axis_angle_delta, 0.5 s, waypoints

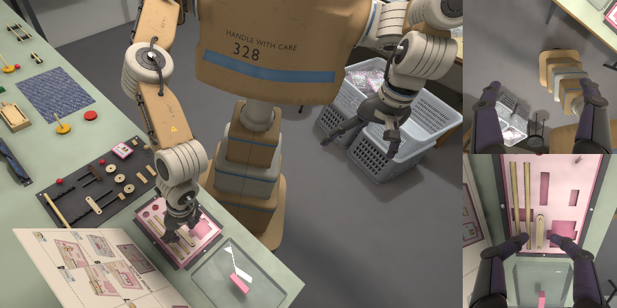R 479 -134 39, 0 0 -100, -83 56 0, 33, tips 0 -26 146, 0 24 147. L 299 234 290, 0 0 -100, 0 -100 0, 126, tips 0 75 146, 0 -74 147. Base. Camera 748 -13 757, -61 -5 -79, -18 98 8

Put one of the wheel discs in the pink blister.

right position: -8.9 -16.3 1.6; rotation: 0.36 -0.90 -0.22 0.3; gripper: 3.7; thumb: 0.0 -0.1 0.0; index: 0.0 0.2 0.0
left position: 0.0 -0.2 0.0; rotation: 0.81 -0.58 0.03 0.1
base: 0.0 0.0 0.0
